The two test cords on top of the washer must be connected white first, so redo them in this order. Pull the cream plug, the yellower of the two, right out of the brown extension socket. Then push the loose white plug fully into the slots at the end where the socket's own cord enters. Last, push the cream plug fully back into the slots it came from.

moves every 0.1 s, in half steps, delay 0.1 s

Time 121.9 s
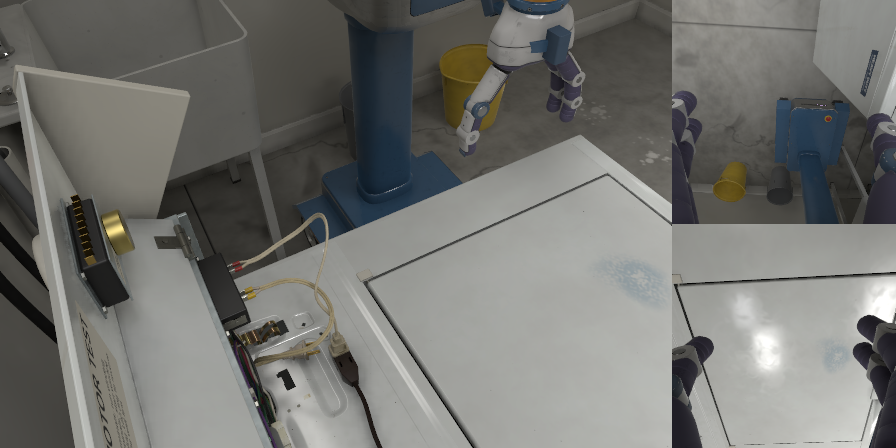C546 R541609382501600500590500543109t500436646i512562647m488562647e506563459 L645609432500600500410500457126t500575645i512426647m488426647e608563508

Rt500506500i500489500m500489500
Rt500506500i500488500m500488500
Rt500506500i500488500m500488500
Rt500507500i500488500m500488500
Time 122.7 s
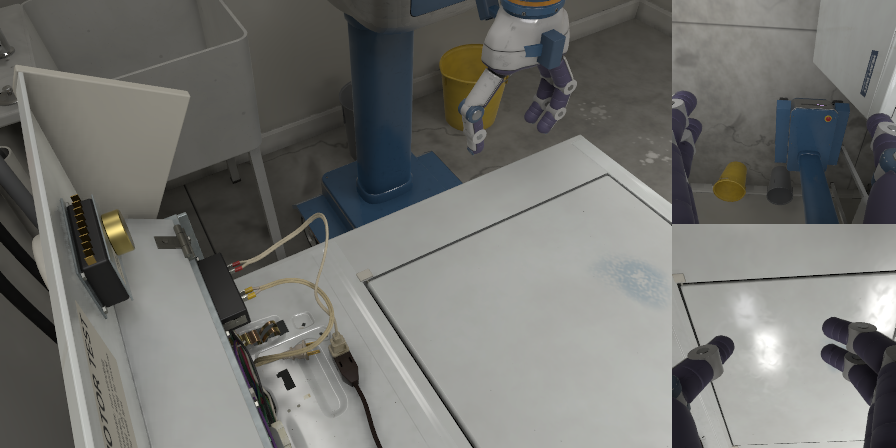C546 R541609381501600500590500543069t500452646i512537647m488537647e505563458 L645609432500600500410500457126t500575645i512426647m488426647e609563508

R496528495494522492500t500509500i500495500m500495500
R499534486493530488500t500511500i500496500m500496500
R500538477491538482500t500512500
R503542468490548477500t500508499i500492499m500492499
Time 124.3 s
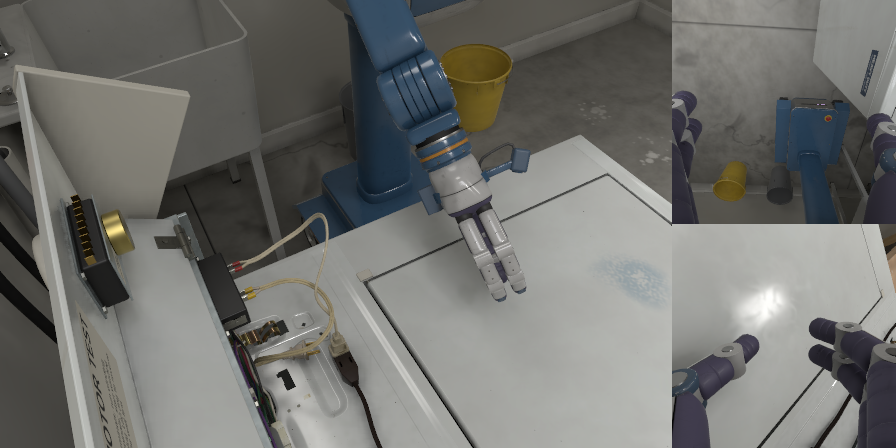C546 R534640350537569438482439423038t500472645i512527647m488527647e485559457 L645609432500600500410500457126t500575645i512426647m488426647e609563508

R431516514502580439500
R428512521499574441500
R427514529497570445500
R430510533496562451500
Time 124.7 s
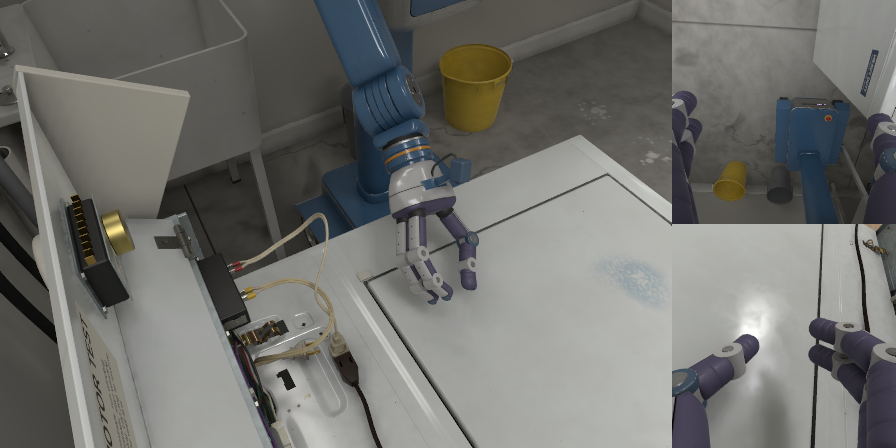C546 R520643353524555420422462451038t500472645i512527647m488527647e477557458 L645609432500600500410500457126t500575645i512426647m488426647e609563508

R436506535495554456500
R444502535494546462500
R451500531494538469500
R459500525495530476500
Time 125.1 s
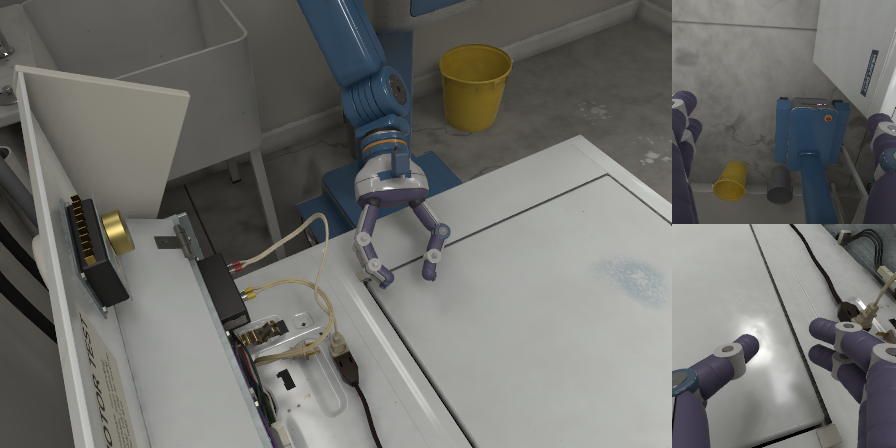C546 R507644359509546412402490485038t500472645i512527647m488527647e470556460 L645609432500600500410500457126t500575645i512426647m488426647e609563508

R470500520497522482500
R481498514498512491500
hold
R495498504500502500500
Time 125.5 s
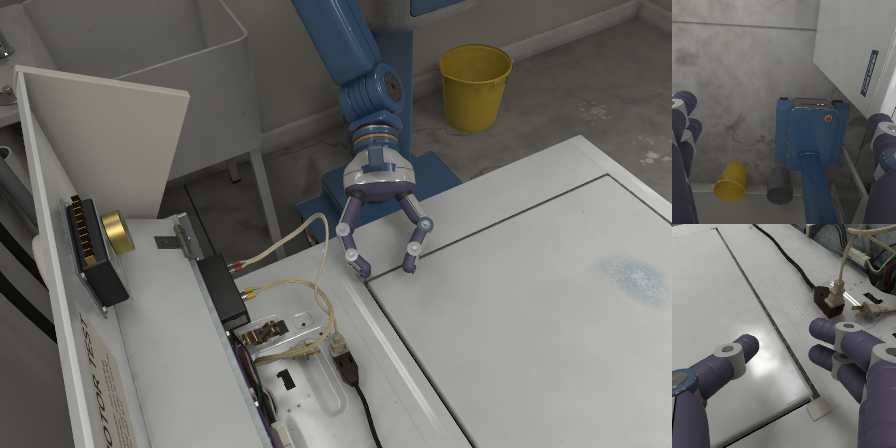C546 R503644363502544410400500498038t500472645i512527647m488527647e467556461 L645609432500600500410500457126t500575645i512426647m488426647e609563508

hold
hold
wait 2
R494496505
R492496506
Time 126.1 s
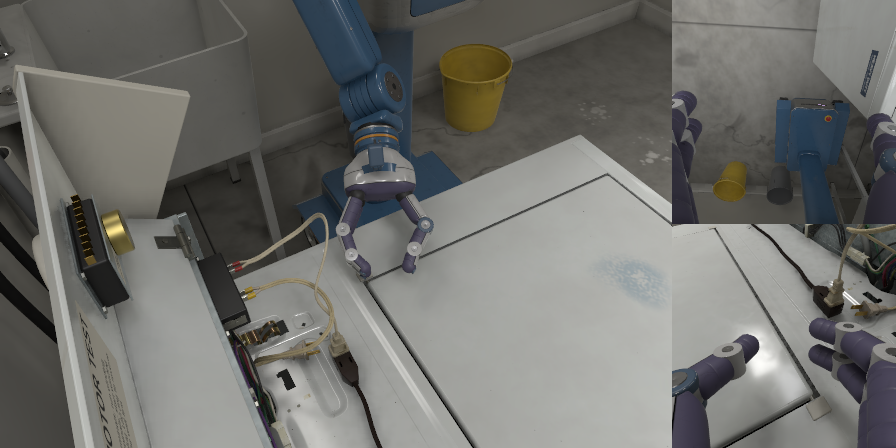C546 R503644362502544410400500498038t500472645i512527647m488527647e468556461 L645609432500600500410500457126t500575645i512426647m488426647e609563508

R491496504
hold
hold
hold
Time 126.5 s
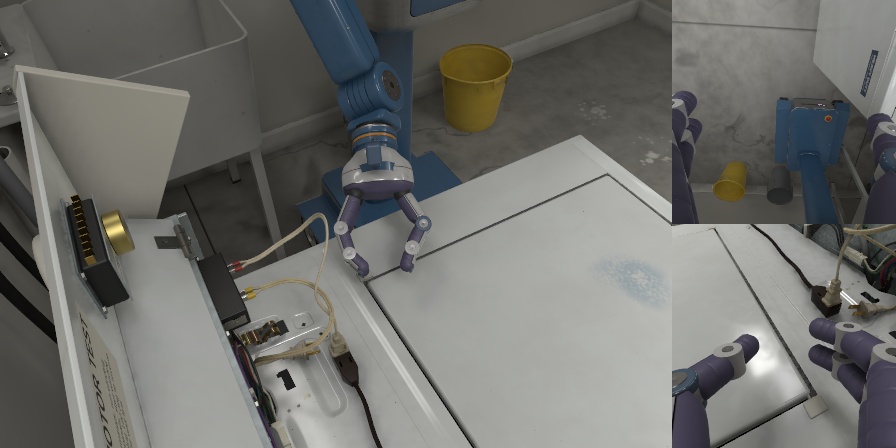C546 R502644363502544410400500498038t500472645i512527647m488527647e466556461 L645609432500600500410500457126t500575645i512426647m488426647e609563508

R481502492494498499500
R466506481490496500500
R446510468487492500500
R438510464487484500500
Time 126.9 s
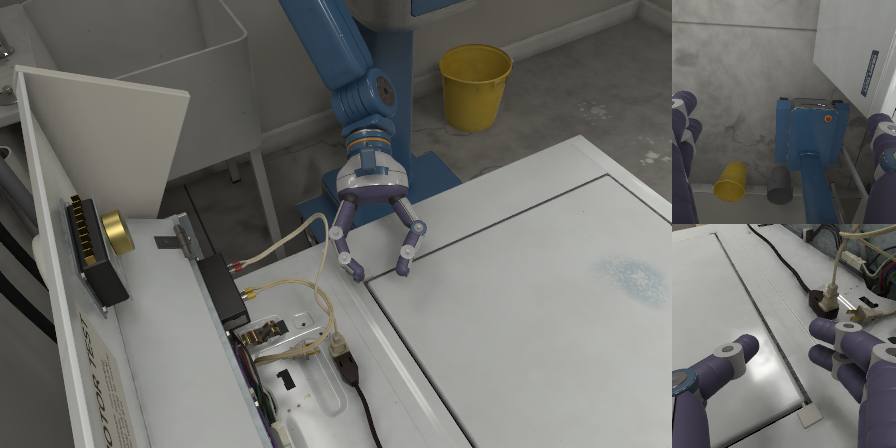C546 R500645361503541409400500497038t500472645i512527647m488527647e462559459 L646609432500600500410500457126t500575645i512426647m488426647e609563508

R436506465489476498500 L490506517
R443500470492470499500
R449498475494468499500
R456500478494470502500
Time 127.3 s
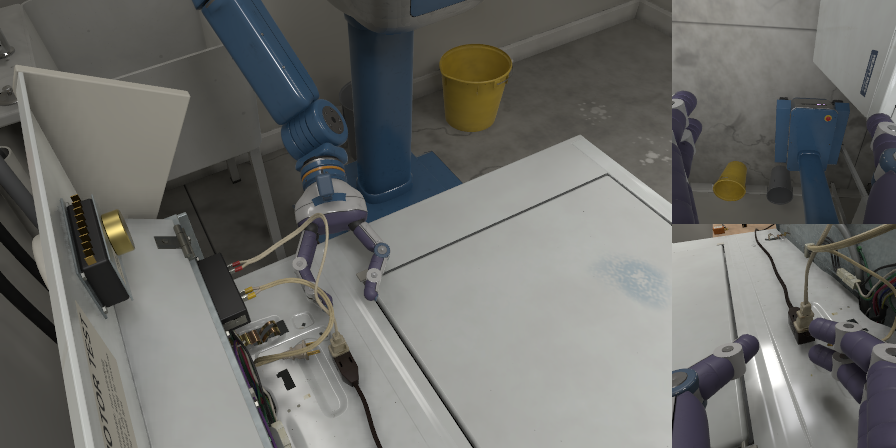C546 R489647352519534408402500480038t500472645i512527647m488527647e440572459 L645609432500600500410500457126t500575645i512426647m488426647e609563508

R469504478493476508500
R483506478494482512500
R497508480494488512500
R506506481494494509500
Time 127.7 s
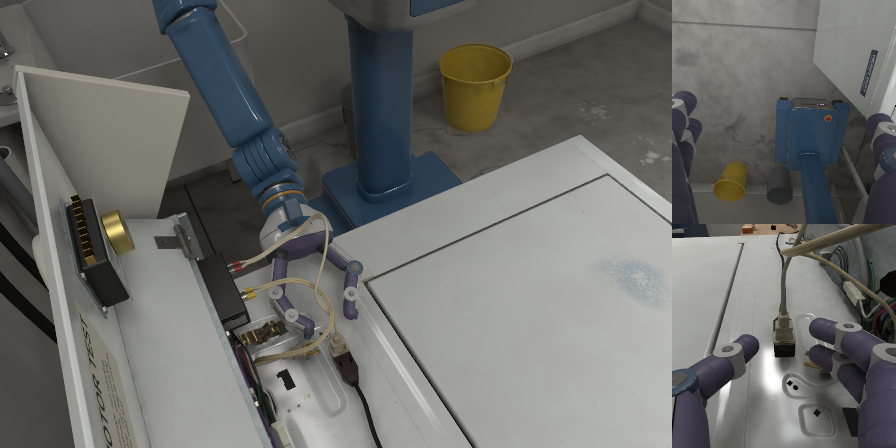C546 R484648346534531411408495462038t500472645i512527647m488527647e433580459 L645609432500600500410500457126t500575645i512426647m488426647e609563508

R505504486496498505500
R502502493
hold
hold
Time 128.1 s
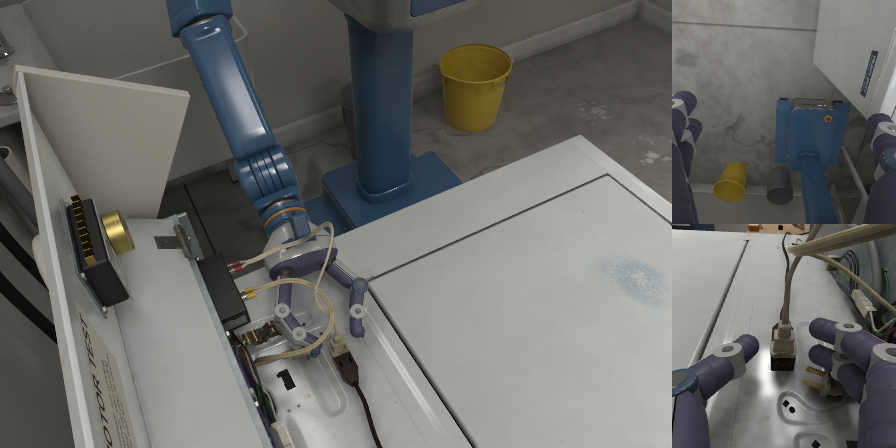C546 R486650341536531412409490459038t500472645i512527647m488527647e440580455 L646609432500600500410500457126t500575645i512426647m488426647e609563508

R495494506
hold
hold
R494496505500502503500
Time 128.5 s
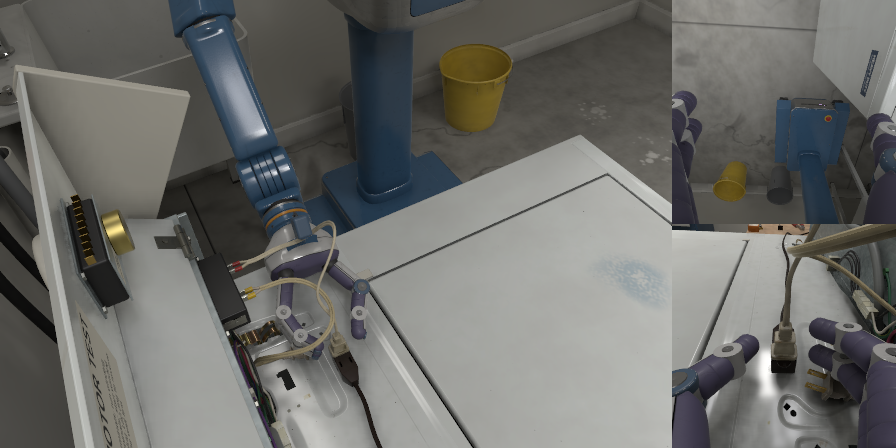C546 R486650341536530412409490459038t500472645i512527647m488527647e441579454 L645609432500600500410500457126t500575645i512426647m488426647e609563508

Rt500505500i500495500m500495500
hold
Rt500505500i500495500m500495500
Rt500505500i500495500m500495500
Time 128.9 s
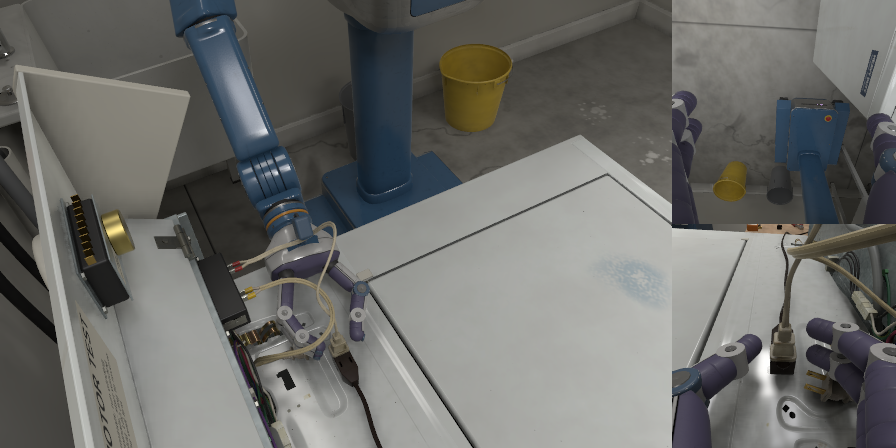C546 R486650340535531412409489460032t500475645i512524647m488524647e441579454 L645609432500600500410500457126t500575645i512426647m488426647e609563508

Rt500505500i500495500m500495500
Rt500505500i500495500m500495500
Rt500505500i500495500m500495500
Rt500505500i500495500m500495500
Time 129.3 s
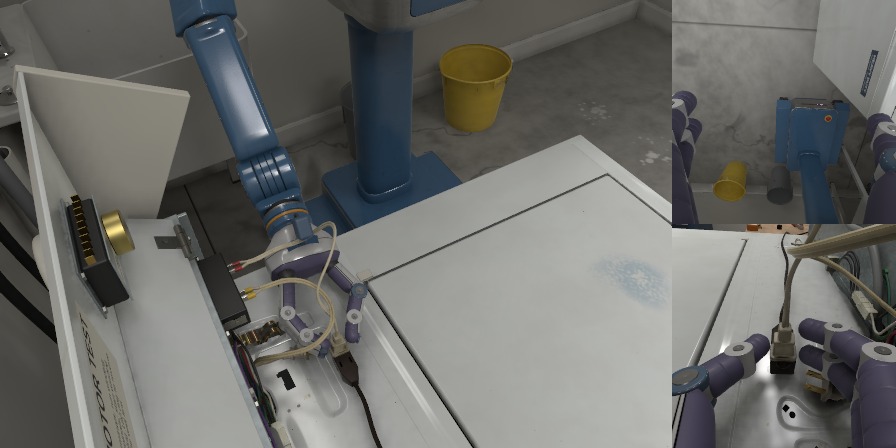C546 R486650340535531412409489460021t500481645i512519647m488519647e441579454 L645609432500600500410500457126t500575645i512426647m488426647e609563508

Rt500505500i500495500m500495500
R495498506t500500499i500495500m500500499
Rt500499500i500495500
Rt500508497i500495498m500493498
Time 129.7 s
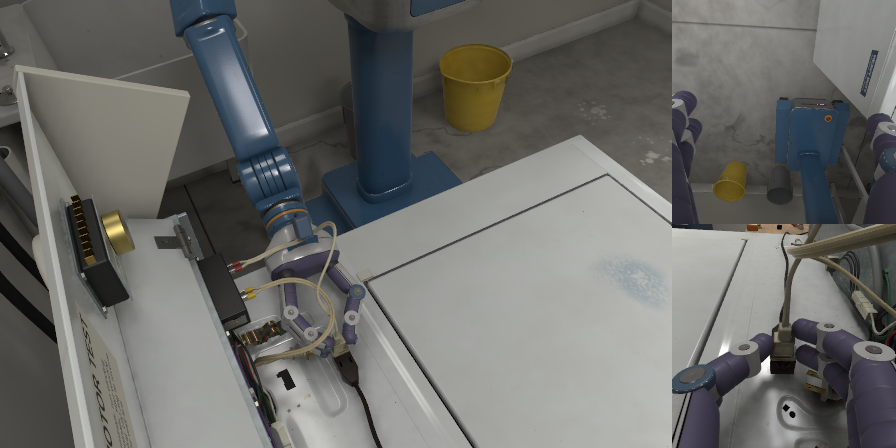C546 R486650340535531412409489460015t500483646i512513647m488517647e441579454 L645609432500600500410500457126t500575645i512426647m488426647e609563508

Rt500524489i500485492m500481493
Rt500535479i500475486m500472487
R493496508t500532480
Rt500534478i500473486m500470485
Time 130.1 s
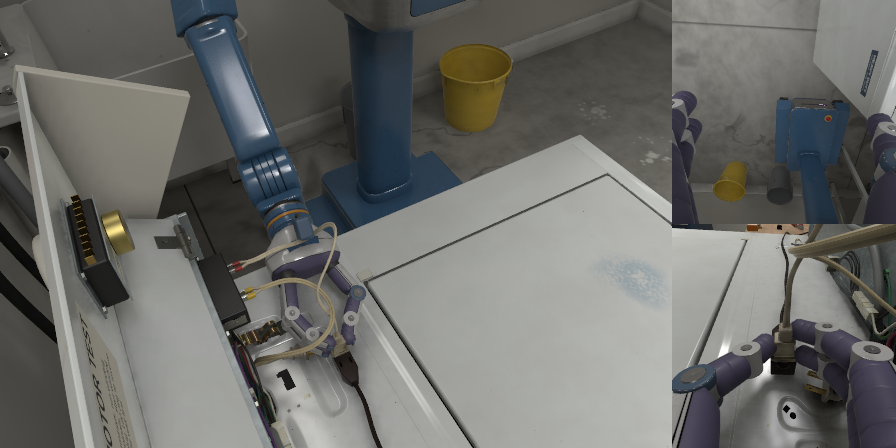C546 R486650340535531412409489460010t500486645i512512646m488515646e442579454 L646609432500600500410500457126t500575645i512426647m488426647e609563508

Rt500534478i500473485
Rt500535477i500472485m500469484
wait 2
R493494508
R493490508
R493486508
R493484508
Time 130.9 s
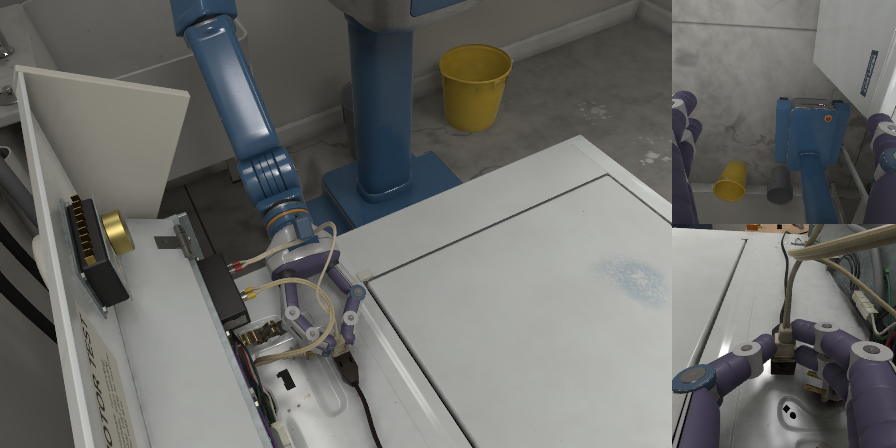C546 R486650340535531412409489460010t500487645i512512646m488515646e441579454 L645609432500600500410500457126t500575645i512426647m488426647e609563508

R493480508
R493478508
R494476509
R493474510
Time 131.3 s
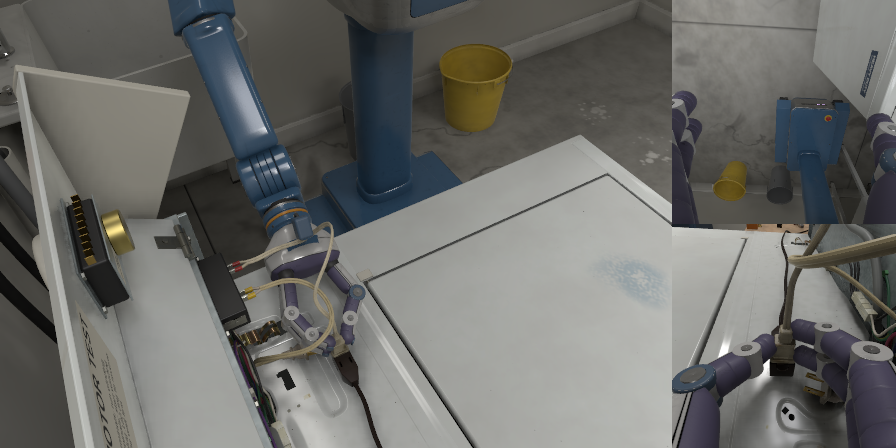C546 R486650340535532412409490460009t500486645i512512646m488514646e441579455 L645609431500600500410501457126t500575645i512426647m488426647e609563508

R493476510i500472484m500473486
R493480510
R493488510
R493486508
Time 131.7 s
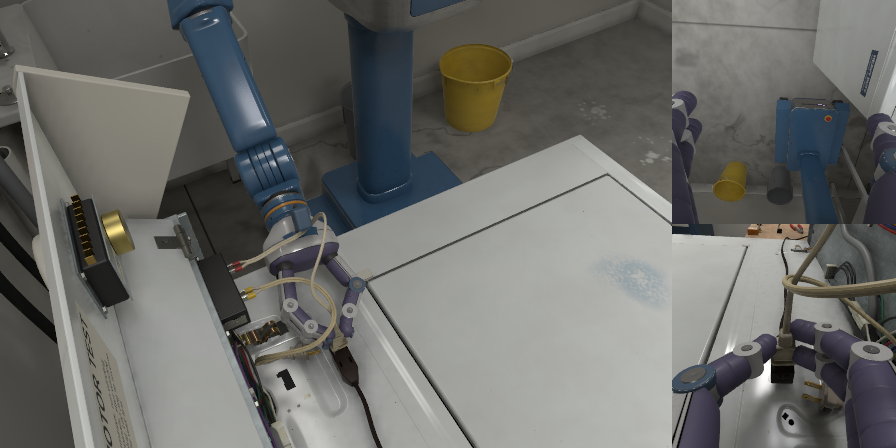C546 R486646340535531412409489460009t500487644i512512646m488513646e440578456 L645609432500600500410500457126t500575645i512426647m488426647e609563508

R494488509
R494490509
R493490510
R493488510
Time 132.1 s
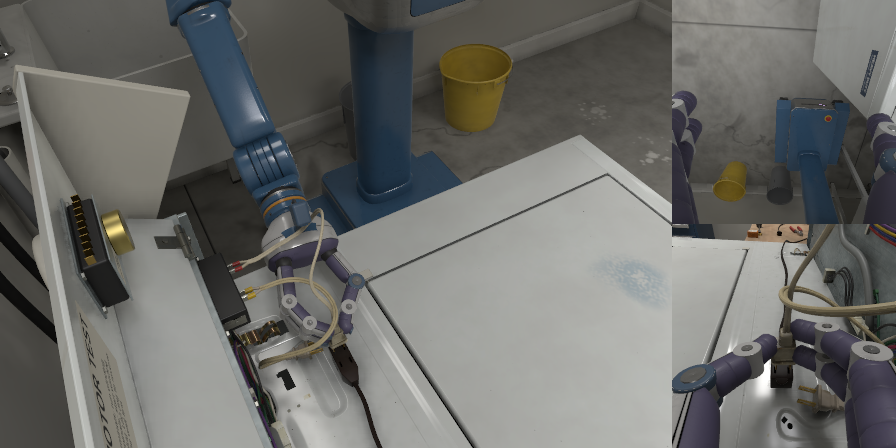C546 R486645340535531412409489460009t500487644i512512646m488513646e440577456 L645609432500600500410500457126t500575645i512426647m488426647e609563508

R494486509
R494488509
R494492509
hold
